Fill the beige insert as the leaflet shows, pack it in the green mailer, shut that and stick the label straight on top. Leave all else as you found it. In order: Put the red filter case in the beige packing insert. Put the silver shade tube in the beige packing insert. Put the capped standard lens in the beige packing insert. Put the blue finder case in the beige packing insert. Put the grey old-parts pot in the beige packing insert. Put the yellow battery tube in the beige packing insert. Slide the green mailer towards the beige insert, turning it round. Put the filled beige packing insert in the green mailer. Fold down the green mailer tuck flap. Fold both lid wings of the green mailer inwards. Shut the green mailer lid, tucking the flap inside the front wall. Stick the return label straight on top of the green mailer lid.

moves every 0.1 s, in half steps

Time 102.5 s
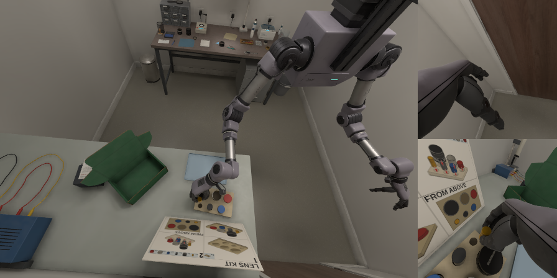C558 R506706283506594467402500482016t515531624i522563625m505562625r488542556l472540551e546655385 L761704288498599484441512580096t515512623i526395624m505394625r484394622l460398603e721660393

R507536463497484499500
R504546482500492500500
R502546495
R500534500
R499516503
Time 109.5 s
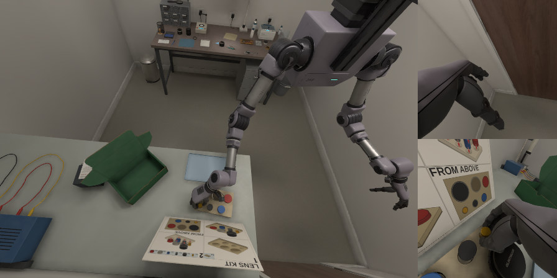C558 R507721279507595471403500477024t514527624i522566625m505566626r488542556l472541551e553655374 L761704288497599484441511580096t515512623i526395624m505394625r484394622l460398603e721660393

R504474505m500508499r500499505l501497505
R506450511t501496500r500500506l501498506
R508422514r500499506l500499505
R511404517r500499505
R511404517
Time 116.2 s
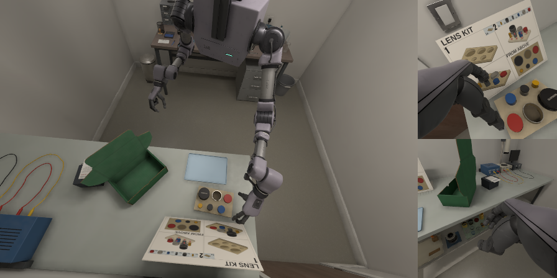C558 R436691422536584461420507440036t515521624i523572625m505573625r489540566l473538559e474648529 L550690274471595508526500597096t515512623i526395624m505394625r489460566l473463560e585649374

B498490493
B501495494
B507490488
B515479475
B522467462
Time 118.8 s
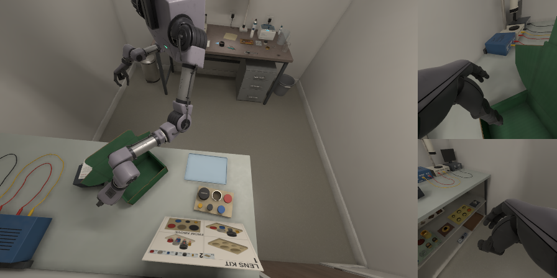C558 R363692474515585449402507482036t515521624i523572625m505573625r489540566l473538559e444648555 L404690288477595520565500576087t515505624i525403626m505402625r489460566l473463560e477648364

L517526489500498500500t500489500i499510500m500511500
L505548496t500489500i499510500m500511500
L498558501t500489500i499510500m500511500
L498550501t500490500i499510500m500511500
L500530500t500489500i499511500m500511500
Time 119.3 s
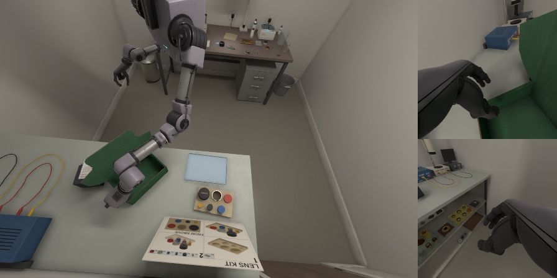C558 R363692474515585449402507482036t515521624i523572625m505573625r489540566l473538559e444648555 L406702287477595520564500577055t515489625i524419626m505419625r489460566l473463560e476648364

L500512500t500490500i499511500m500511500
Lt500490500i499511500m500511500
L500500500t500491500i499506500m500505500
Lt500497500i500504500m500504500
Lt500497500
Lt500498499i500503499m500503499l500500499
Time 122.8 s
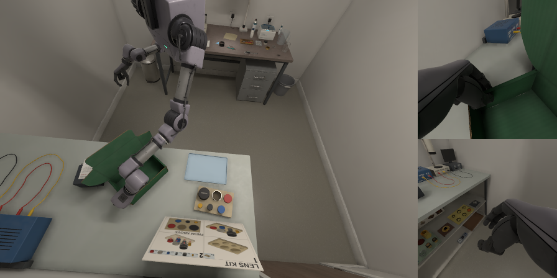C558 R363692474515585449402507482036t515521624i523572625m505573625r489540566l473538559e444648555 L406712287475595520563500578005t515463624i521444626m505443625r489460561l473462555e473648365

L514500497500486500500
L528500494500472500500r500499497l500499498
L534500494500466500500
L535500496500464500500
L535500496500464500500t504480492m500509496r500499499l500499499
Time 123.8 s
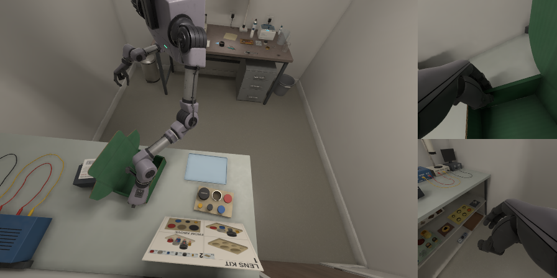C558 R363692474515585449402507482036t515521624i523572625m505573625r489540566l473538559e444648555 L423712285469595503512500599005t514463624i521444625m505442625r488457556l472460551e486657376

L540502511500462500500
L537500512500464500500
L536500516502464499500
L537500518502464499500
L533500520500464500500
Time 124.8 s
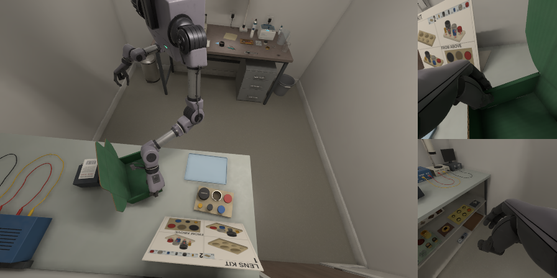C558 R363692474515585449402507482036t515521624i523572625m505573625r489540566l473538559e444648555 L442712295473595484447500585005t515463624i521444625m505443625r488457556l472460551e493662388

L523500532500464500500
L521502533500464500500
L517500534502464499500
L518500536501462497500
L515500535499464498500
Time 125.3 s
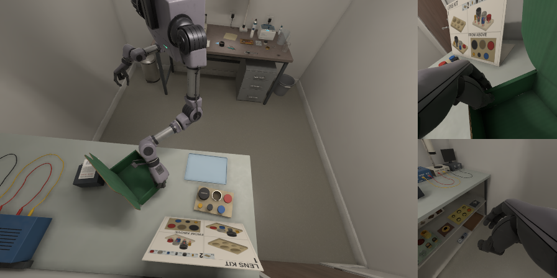C558 R363692474515585449402507482036t515521624i523572625m505573625r489540566l473538559e444648555 L448712304480595476422500563005t516463624i521444625m505443625r488457556l472460551e490664394

L512502532500470500500
L507500519502482499500
L503500507
hold
L500500500500500500500
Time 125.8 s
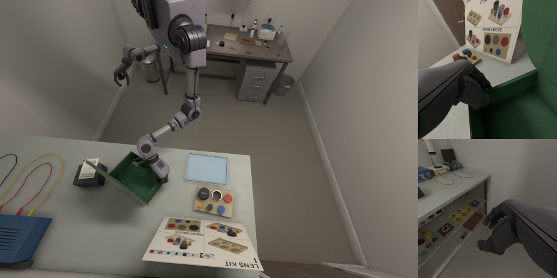C558 R363692474515585449402507482036t515521624i523572625m505573625r489540566l473538559e444648555 L450712308484595473414500551005t516463624i521444625m505443625r488457556l472460551e488665396

hold
Lt502485495i499508497m500506497
L499500498t501495498i500503499m500502499
L499500496t500501500i500499500m500499500
L499500496
Lt501500500i500499500m500499500
Lt501500500i500499500m500499500
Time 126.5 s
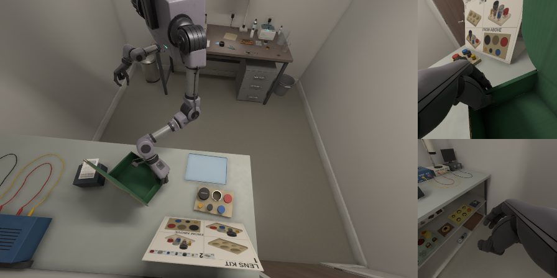C558 R363692474515585449402507482036t515521624i523572625m505573625r489540566l473538559e444648555 L449712307484595473414500551009t516465625i521442626m505442625r488457556l472460551e488665396

Lt501503500i500497500m500497500
Lt500507500i501493500m500494500r500501503l500501502
L500496500t499510499i501490499m500490500r500501505l500502505
L500476500t499510500i501489500m500488501r500501505l501502506
L499452503t499511500i501489500m500488500r500501505l500501505
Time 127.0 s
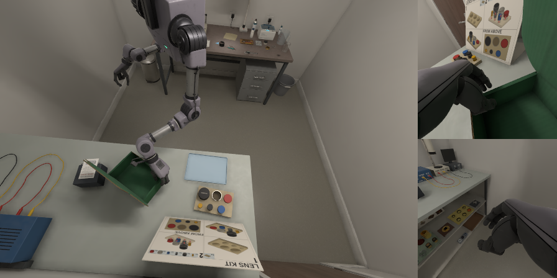C558 R363692474515585449402507482036t515521624i523572625m505573625r489540566l473538559e444648555 L449709308484595473414500551031t515476624i522431625m505430625r488458560l473462556e488665396

L497426516t500511500i501489500m500488500r500501505l500500504
L497414531t500511500i501489500m500489500r500501504l500500502
L495412543t500511500i501489500m500489500r500501503
L496420546t500511500i501489500m500489500r500501502l500500501
L497434542t500508500m500493500
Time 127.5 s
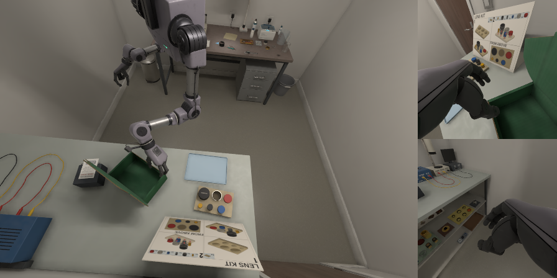C558 R363692474515585449402507482036t515521624i523572625m505573625r489540566l473538559e444648555 L449687317484595473414500551065t515492624i524413625m505412625r489460566l473462559e488665399

L497454531t500505500
L498474518
hold
hold
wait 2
B500501502
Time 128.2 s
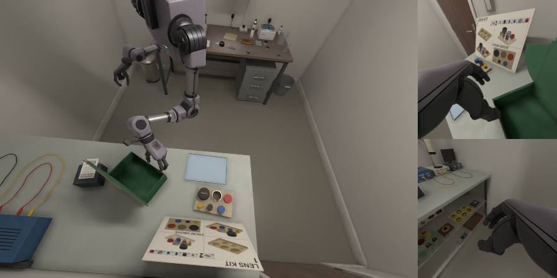C558 R363692474515585449402507482036t515521624i523572625m505573625r489540566l473538559e444648555 L448683320484595473414500551070t515496624i524411625m505411625r489460566l473462560e487666401

B500503508
B501505516
B502508525
B503510533
B504513542
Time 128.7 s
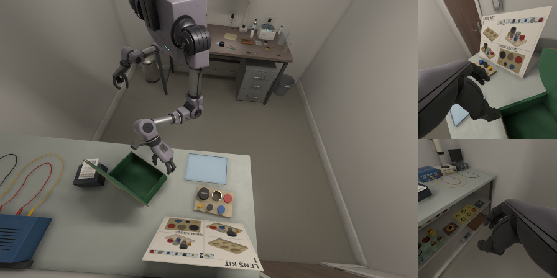C558 R365692464519585450403507475036t515521624i523572625m505573625r489540566l473538559e440648550 L460683316486595472411500545070t515496624i524411625m505411625r489460566l473462560e493666400

B505515550
B505518556
B505520562
B505521568
B505522572
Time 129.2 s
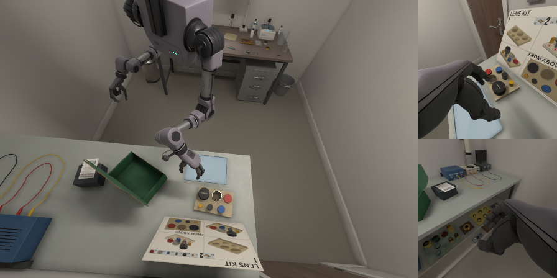C558 R372692433529585455411507455036t515521624i523572625m505573625r489540566l473538559e427648533 L497683310492595470403500524070t515496624i524411625m505411625r489460566l473462560e511666399

B506524576
B506525580
B506526582
B506526583
B506526584
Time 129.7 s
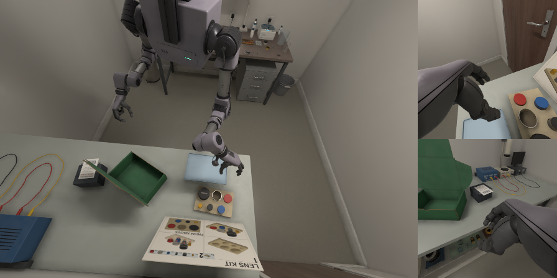C558 R392692395541585466428507431036t515521624i523572625m505573625r489540566l473538559e416648507 L548683314501595469400500495070t515496624i524411625m505411625r489460566l473462560e535666403

B506526584
B506526583
B506525580
B506524578
B506523572
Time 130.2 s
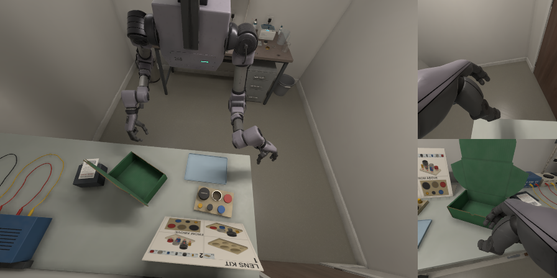C558 R424692365549585480452507413036t515521624i523572625m505573625r489540566l473538559e412648478 L597683334510595471406500465070t515496624i524411625m505411625r489460566l473462560e558666415

B506521567
B505520564
B504518557
B504516550
B504513542
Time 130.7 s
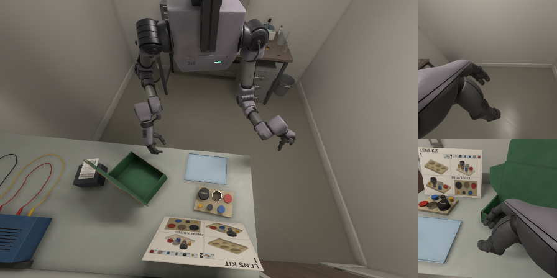C558 R452692349553585491473507404036t515521624i523572625m505573625r489540566l473538559e416648457 L628683357517595474416500445070t515496624i524411625m505411625r489460566l473462560e572666427

B503510534
B502507526
B502505517
B501503508
B503500506
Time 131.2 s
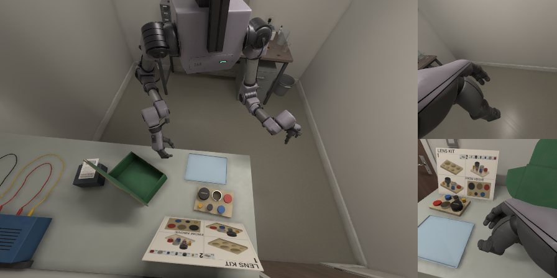C558 R464691344553585495481507402036t515521624i523572625m505573625r489540566l473538559e418648449 L638683367519595475421500438070t515496624i524411625m505411625r489460566l473462560e576666433

B509497514
B518495527
B527493541
B535491552
B542489562
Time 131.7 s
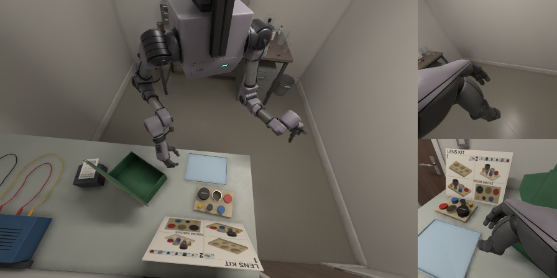C558 R475692329553585501492507401036t515521624i523572625m505573625r489540566l473538559e418648428 L645683372522595478429500430070t515496624i524411625m505411625r489460566l473462560e576666430

B547488570
B549488574
B552488577
B553488578
B551489575
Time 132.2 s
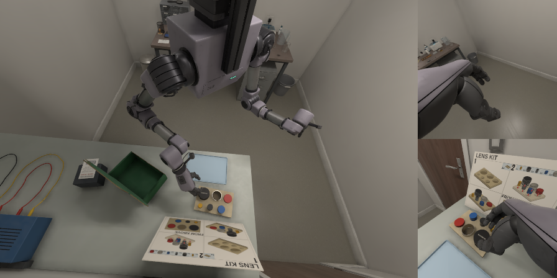C558 R508691297551585516519507402036t515521624i523572625m505573625r489540566l473538559e426648377 L661683384527595484450499413070t515496624i524411625m505411625r489460566l473462560e579666422

B547489570
B543490565
B537490557
B531492547
B522494534
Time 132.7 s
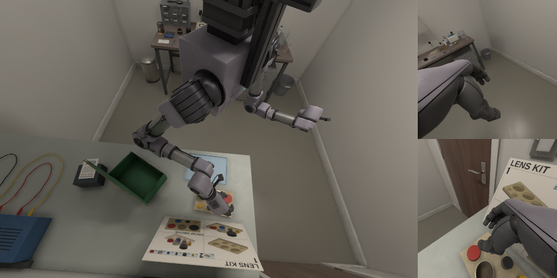C558 R542691279546585527541507409036t515521624i523572625m505573625r489540566l473538559e444648338 L671683398530595491471500404070t515496624i524411625m505411625r489460566l473462560e582666416

B514496520
B505498508
hold
hold
hold
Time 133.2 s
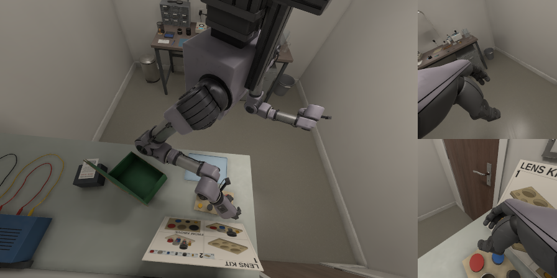C558 R547692277545585529544507411036t515521624i523572625m505573625r489540566l473538559e447648332 L672683401530595492475500403070t515496624i524411625m505411625r489460566l473462560e583666415

hold
hold
R502506499497490503500t500497500i500503500m500502500 L496510501499510503500
R503510501495480508500t500494500i501506500m500506500 L494520500497522503500
R503516501492468514500t500491500i501509500m500509500 L487530500497536503500
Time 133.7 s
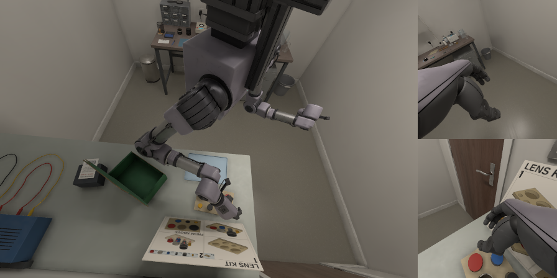C558 R547693277541586530550506414041t515519624i523575625m505575625r489540566l473538559e448649330 L671685401528595489468499405070t515496624i524411625m505411625r489460566l473462560e581666418

R504520500489460515500t500489500i501511500m500510500 L481536501495544504500
R504518500487454516500t500488500i501511500m500511500 L473540497494550507500
R503516501486452514500t500488500i501511500m500511500 L471536496493552505500
R501512497488452513500t500488500i501511500m500511500 L467530491493550503500
R500510496487452511500t500492500 L462524489492548501500
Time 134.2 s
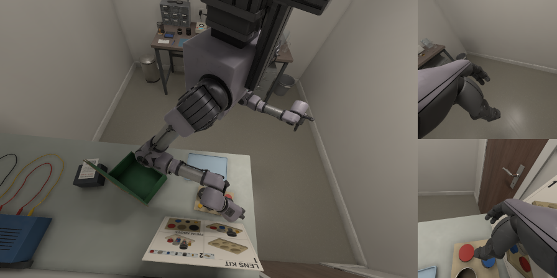C558 R547698277516594531580507440075t515502624i525592625m505592625r489540566l473538559e450651319 L664694399516596475431493428070t515496624i524411625m505411625r489460566l473462560e569665433

R500508496488452509500 L456520486492550501500
R499506498488452509500 L450516487489550500500
R499504496489452506500 L445510484489550498500
R496502495489450506500 L440506482487550499500
R492502495491450505500 L435500480486548497500
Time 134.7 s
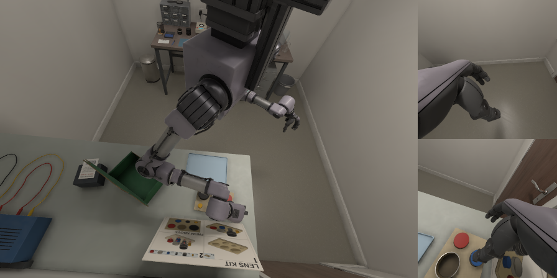C558 R546699275496597523598509480083t515497624i525596625m505595625r489540566l473538559e453651307 L650698395502593463406489467070t515496624i524411625m505410625r489460566l473462560e557659450

R489504498493452505500 L432492479483548496500
R481506501496452506500 L428484478481546494500
R476506505496450506500 L423478478480546493500
R472506506498450505500 L434478482483536494500
R471504507502450506500 L450482487486526497500
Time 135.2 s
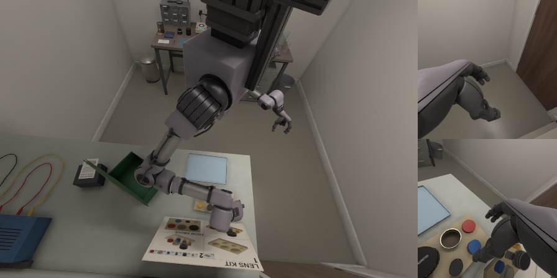C558 R540701276482598514596514525083t515497624i525596625m505595625r489540566l473538559e455649299 L630693389489587451401493508070t515496624i524411625m505410625r489460566l473462560e546647466

R471502507503450503500 L476490492491514499500
R471500507503450501500 L492496496
R470498505504450500500
R472496504508450499500
R471494502509450496500
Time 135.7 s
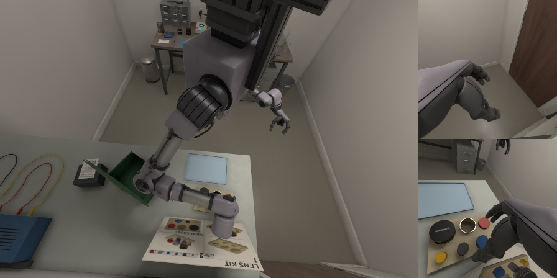C558 R532701277477597508574513566083t515497624i525596625m505595625r489540566l473538559e456647292 L627692388487585448401493515070t515496624i524411625m505410625r489460566l473462560e546644469

R473492502509452495500
R473490502510452492500
R475488501512454491500
R480490499510462492500
R487496499509474495500
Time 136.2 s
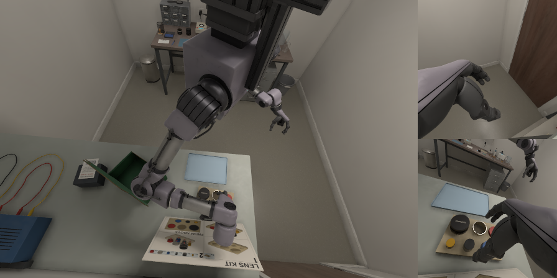C558 R526698278481598507541502591083t515497624i525596625m505595625r489540566l473538559e456644287 L627692388487585448401493515070t515496624i524411625m505410625r489460566l473462560e546644469

R492512501506486498500
R496532501
R501548502
R502556499
R502548499
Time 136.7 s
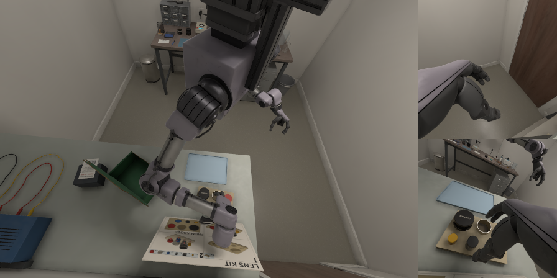C558 R525707278482598508536499593083t515497624i525596625m505595625r489540566l473538559e462651293 L627692388487585448401493515070t515496624i524411625m505410625r489460566l473462560e546645469

R500536500
R498520501
R500506500
hold
hold
hold
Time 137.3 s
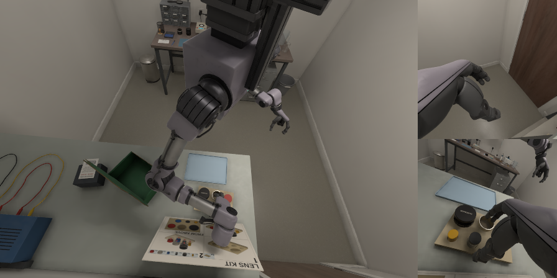C558 R525712278481598508536499593083t515497624i525596625m505595625r489540566l473538559e464654296 L627692388487585448401493515070t515496624i524411625m505410625r489460566l473462560e546645469

R502518499
R504536499
R504540500
R503536501500498500500
R500530500
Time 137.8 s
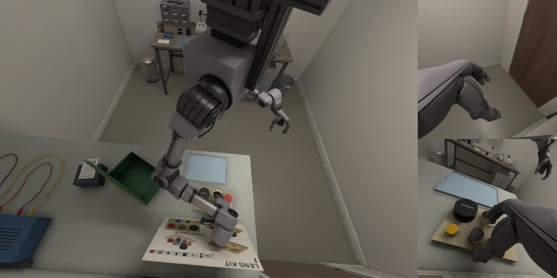C558 R525719278481598508535499594083t515497624i525596625m505595625r489540566l473538559e469657300 L627692388487585448401493515070t515496624i524411625m505410625r489460566l473462560e546645469

R500528500
R500526500
R501524502
R500516500
hold
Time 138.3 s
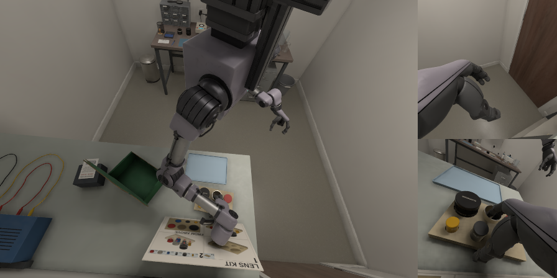C558 R525726278481598508535499594083t515497624i525596625m505595625r489540566l473538559e473659302 L627692388487585448401493515070t515496624i524411625m505410625r489460566l473462560e546645469

hold
hold
Rt500502500i500498500m500498500
Rt500505500i499495500m500495500
Rt500505500i499495500m500495500
Rt500505500i499495500m500495500
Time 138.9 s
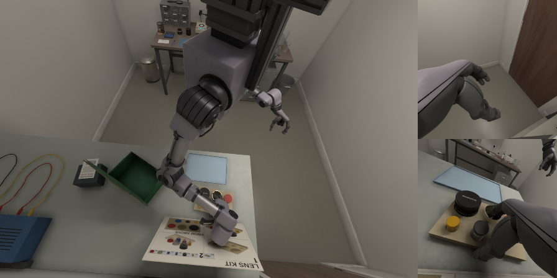C558 R525726278482598508535499594074t515502624i525591625m505591625r489540566l473538559e473659302 L627692388487585448401493515070t515496624i524411625m505410625r489460566l473462560e546644469

Rt500505500i499495500m500495500
Rt500505500i499495500m500495500
R500500500t500505500i500499500m500501500
Ri500498500m500498500
Rt500515499i499492500m500493499r500500498l500500498
Rt501527497i499485499m500485498r500500497
Rt502535495i499481499m500482497l500500497
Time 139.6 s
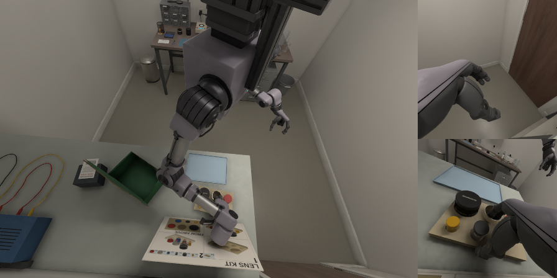C558 R525726278481598508535499594065t515507624i524587625m505588625r489540563l473538558e473659303 L627692388487585448401493515070t515496624i524411625m505410625r489460566l473462560e546645469

Rr500500497
Rt503536493i498480498m500481496r500500497l500500498
Rm500481497l500500498
Rr500500497l500500498
hold
Rr500501497l500501498
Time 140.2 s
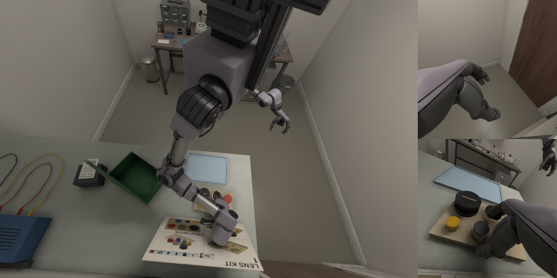C558 R525726278481598508535499594064t514508624i524586625m505587625r489540559l473538554e473659303 L627692388487585448401493515070t515496624i524411625m505410625r489460566l473462560e546644469

hold
hold
Rt504536493r500501499l500501498
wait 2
R500488500
R500476500
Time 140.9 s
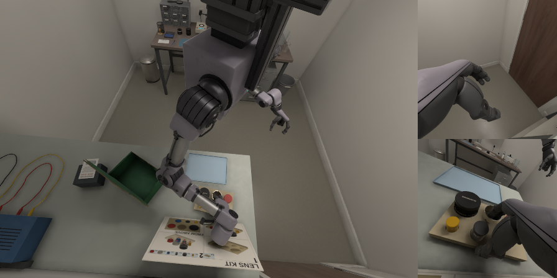C558 R525724278481598508535499594064t515508624i524586625m505587625r488542556l472539551e472659302 L627692388487585448401493515070t515496624i524411625m505410625r489460566l473462560e546645469

R500464500
R500454500
R501434497
R501418497
R499410498
